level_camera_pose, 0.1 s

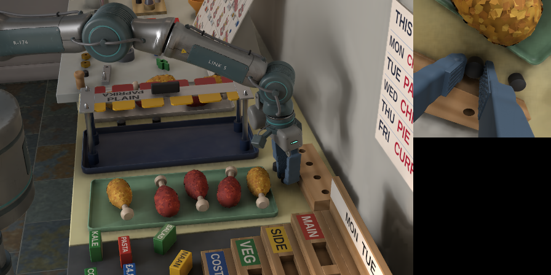R 166 885 1294, 11 99 5, -38 0 93, 22. Camera 912, -1 52 86, 100 2 0
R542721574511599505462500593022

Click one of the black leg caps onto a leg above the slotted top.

R539709577509599504473498596000
